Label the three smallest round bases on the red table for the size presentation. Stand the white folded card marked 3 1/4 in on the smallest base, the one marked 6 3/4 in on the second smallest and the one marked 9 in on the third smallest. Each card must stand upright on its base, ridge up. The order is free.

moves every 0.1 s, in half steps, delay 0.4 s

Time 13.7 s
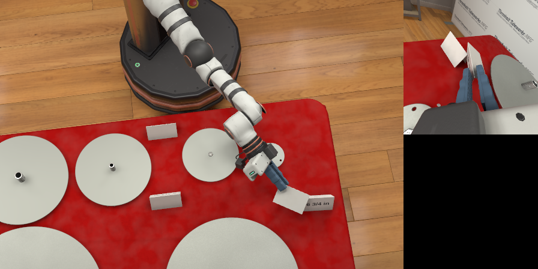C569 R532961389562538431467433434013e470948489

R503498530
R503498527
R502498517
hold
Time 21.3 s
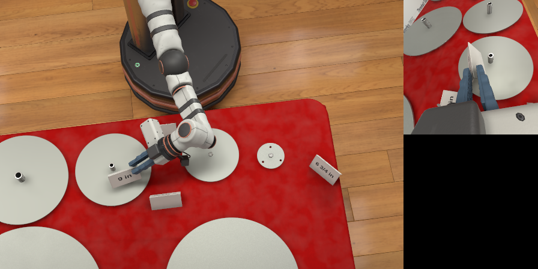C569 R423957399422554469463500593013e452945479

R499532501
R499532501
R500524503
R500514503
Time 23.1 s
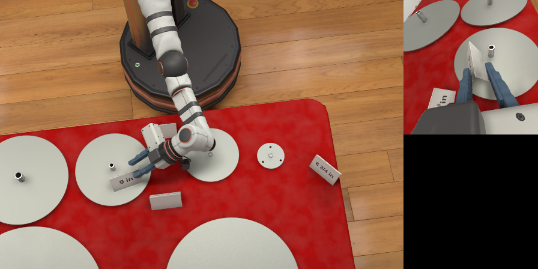C569 R423965399422555469463500593030e451948480

R530488489520472507500
R532498487520470507500
R532502487518470508500
R530504489518470508500
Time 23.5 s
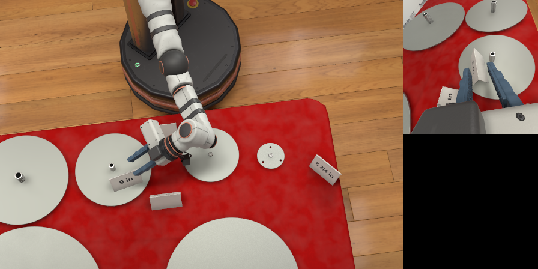C569 R425957398424555466457495590033e452945479

R532506490518470508500
R532508490517470509500
R532506490518470511500
R533506492518470511500
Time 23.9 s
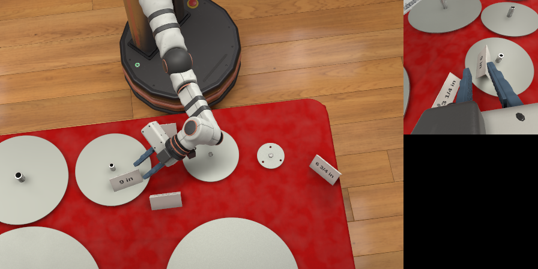C569 R431956395429557459439479576033e455943480

R534504493515470511500
R534506493515470511500
R533506492515470511500
R534504493515470511500
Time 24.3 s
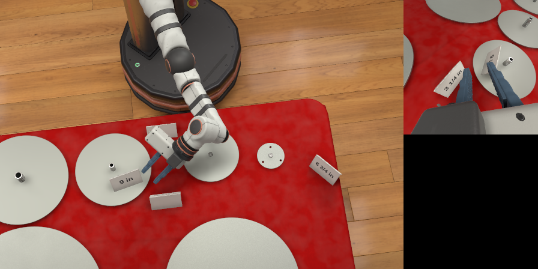C569 R438958392435559452426464556033e457944481

R536504495514468512500
R536504495512470513500
R536504495512470513500
R536504495512468513500
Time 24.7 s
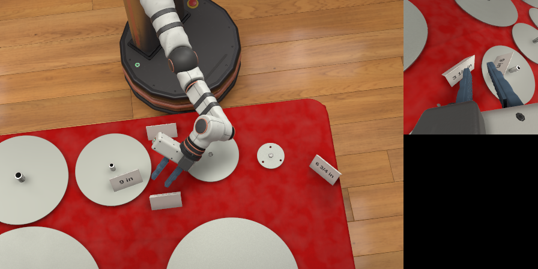C569 R446959390442560445419452533033e459944482

R537504496512468513500
R536504497511470515500
R536502497511470515500
R537502499511468515500
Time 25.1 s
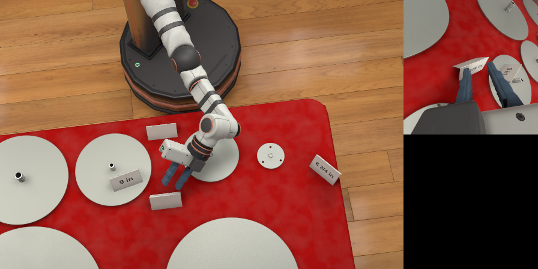C569 R453961388449561440419442511033e461945483

R540502499509468516500
R540502499506470516500
R538502500506470516500
R538502500506468516500
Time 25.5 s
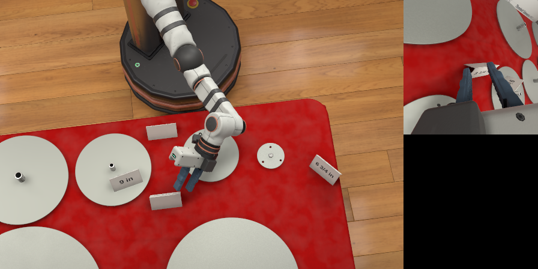C569 R461962387457562434427434486033e463945484

R538502500506468516500
R538502500506468516500
R540500502505468517500
R539500505503470519500
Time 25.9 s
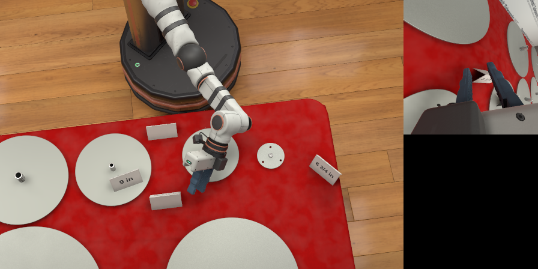C569 R470963386465562429441427465033e465946485

R539500505502470517500
R537500505504470516500
R522498504501482510500
hold
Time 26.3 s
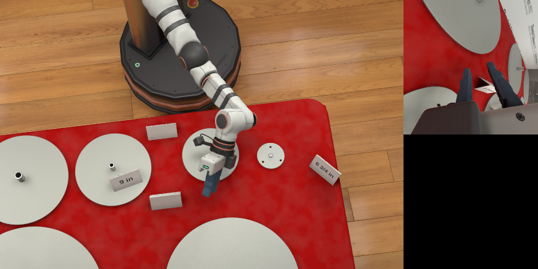C569 R480964386476562425465423447033e467947486

R499498501
hold
R503498503500498500500
R517498504501486507500
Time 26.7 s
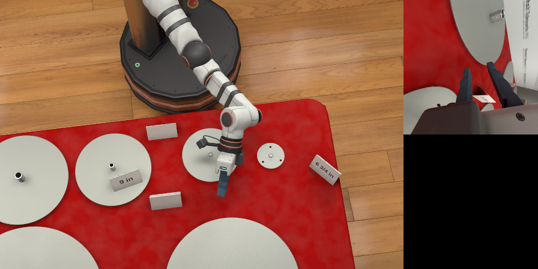C569 R487964386484561423485421441033e468947487

R532498506501474516500
R539498507501470518500
R541500506501470518500
R541498506499468517500
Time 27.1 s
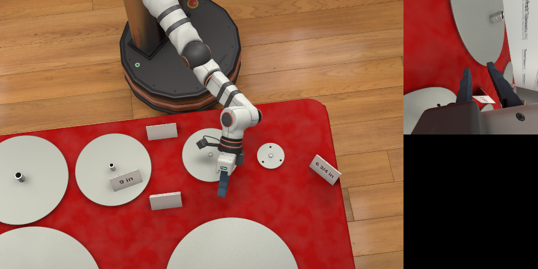C569 R487964386485561422486421441033e468947487

R541498509498468518500
R539496510496470520500
R541496512496470520500
R542496510495470518500
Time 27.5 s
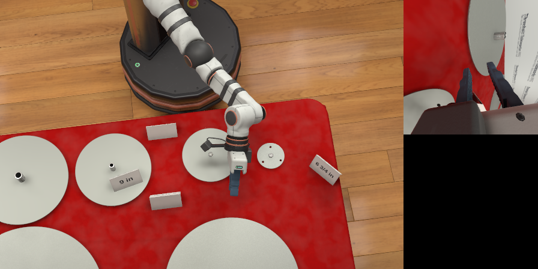C569 R494964387492560421506421439033e470947489

R539496510495470518500
R541496512495470518500
R539496513492470518500
R539494513491470519500
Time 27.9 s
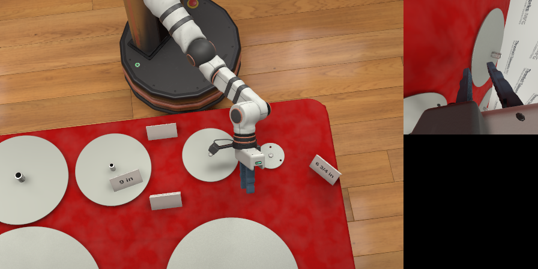C569 R504964388503559419535423446033e472948490

R540494515491470519500
R540492515491470519500
R539494516491472519500
R539494516489472518500
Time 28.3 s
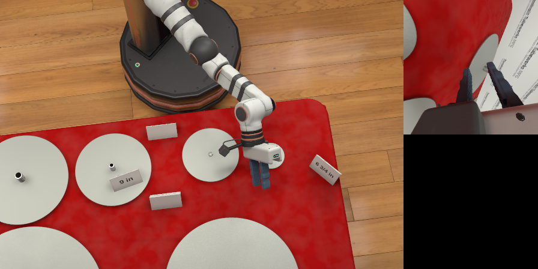C569 R513964390513556418557428460033e474949492

R540492517489472518500
R540490517486472518500
R539492519486472518500
R539492519485472519500
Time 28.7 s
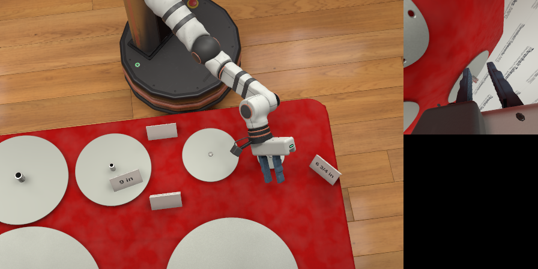C569 R522963393523553419575437480033e476949493

R539490519485474519500
R537490520484474518500
R536490521484474518500
R536490521484474518500
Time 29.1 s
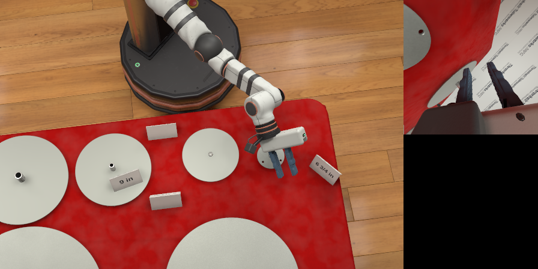C569 R531961397533550420585447503033e477950495

R537488523481474518500
R537488523479474516500
R537488523479476516500
R534486523478476517500
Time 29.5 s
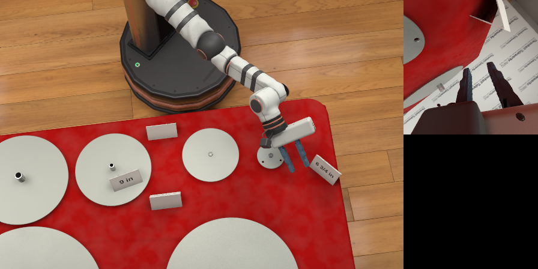C569 R540960400542545421589462526033e479950497

R534486526478476517500
R533488524481480515500
R526488520483484511500
R515492513490490507500
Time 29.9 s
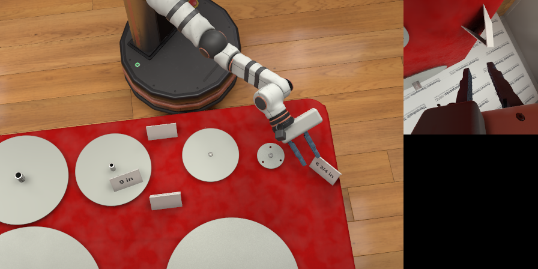C569 R548957405551540424586480548033e481950499

R505498506497496503500
R500498503
hold
hold
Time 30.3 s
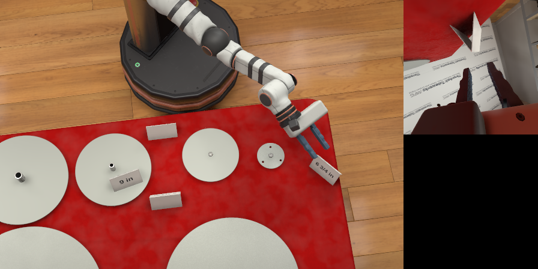C569 R555955409559535427578498562033e482951501

R502508496
R503518492
R502534496
R501542501
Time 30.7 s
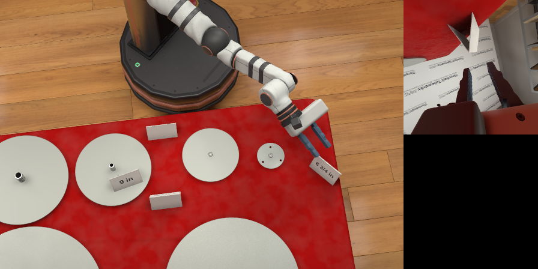C569 R556955410560535427577500563033e482951501

R501538501
R500528503499500499486
R503512506
R505502509
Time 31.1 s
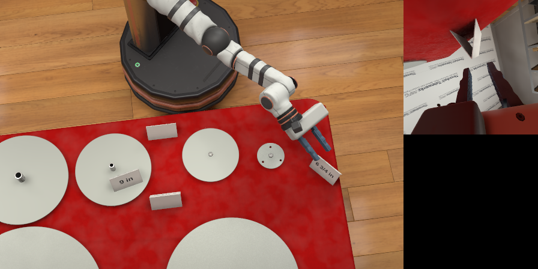C569 R556959408559535427577500563033e482949501

hold
R501498504
hold
R500498503500500500491
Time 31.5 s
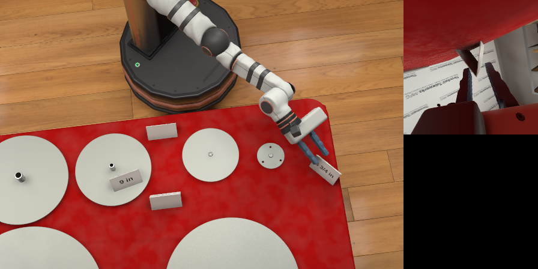C569 R557966408560534427577500563030e482951501

hold
hold
hold
R500498503499500501496
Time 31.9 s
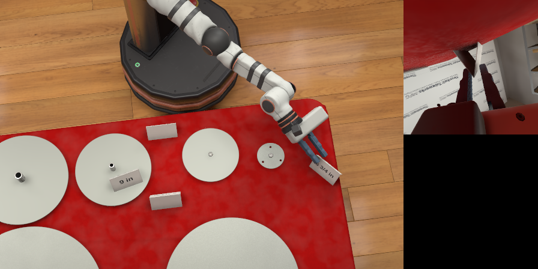C569 R558966409560534427577500563019e482950501

hold
hold
R497472503
R491448502500502500500
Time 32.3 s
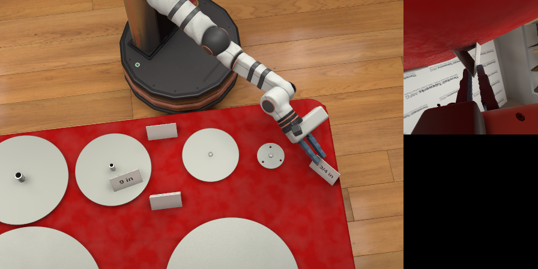C569 R558966409560534427577500563014e482950501

R478448506500508500500
R466462510500514500500
R450476510500518500500
R439484513500524500500
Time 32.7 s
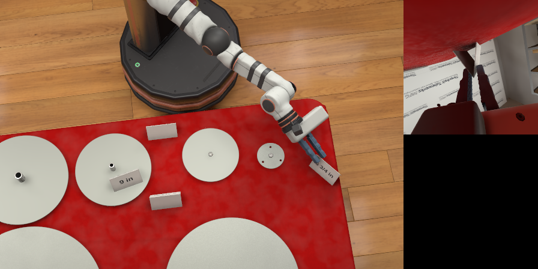C569 R558964409559534427577500563014e483950501

R426490514500530500500
R414494516500534500500
R406498518499536501500
R403498518499538501500
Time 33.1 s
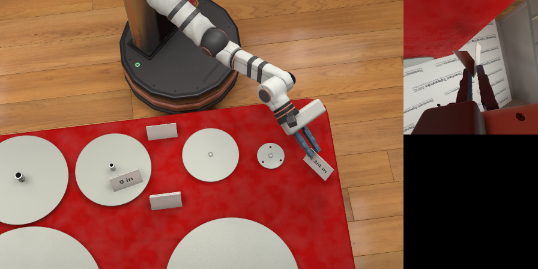C569 R550955411553534423583500556014e481957503

R403498518499538501500
R403498521500538500500
R403496521500540500500
R403496521499540501500
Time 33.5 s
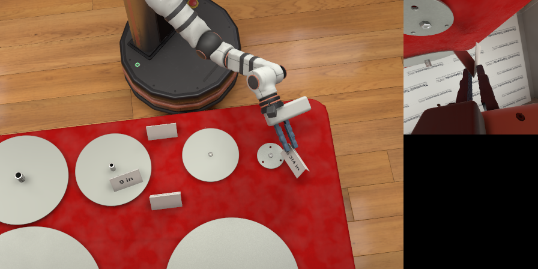C569 R532954414534534413593500536014e476968507

R401496522499538501500
R401498522500538500500
R403498524501538501500
R405500524500538503500
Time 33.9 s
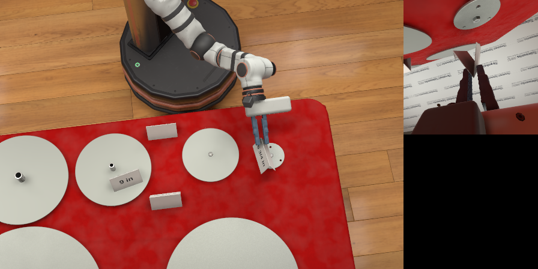C569 R511954418509534407600499509014e472975510

R424512521499532501500
R447522516500522500500
R473516509500512500500
R490504504
